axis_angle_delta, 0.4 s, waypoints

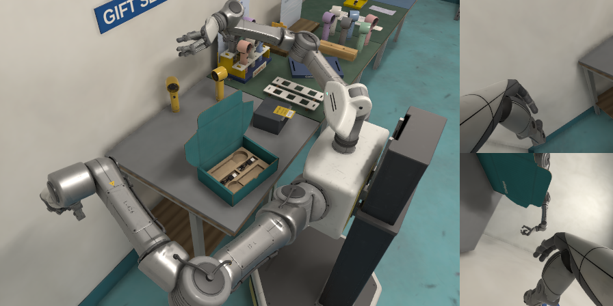R 688 -37 329, 70 68 -23, -67 73 11, 69, tips 12 8 134, 26 94 136, 7 94 135, -11 43 71. L 560 588 172, 0 0 -100, -100 0 0, 6, tips 17 -35 123, 18 -67 124, 7 -47 80, -11 -44 71. Base. Camera -93 815 963, 39 -58 -71, -83 -56 0

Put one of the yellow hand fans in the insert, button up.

right position: -0.4 -0.6 -4.1; rotation: -0.87 -0.46 0.19 26.1; gripper: 6.9; thumb: 0.0 0.0 0.0; index: 0.0 0.0 0.0; middle: 0.0 0.0 0.0; ring: 0.0 -0.1 0.0
left position: 0.0 0.0 0.0; gripper: 0.6; thumb: 0.0 0.0 0.0; index: 0.0 0.1 0.1; middle: 0.0 0.0 0.0; ring: 0.0 0.0 0.0
base: 0.0 0.0 0.0
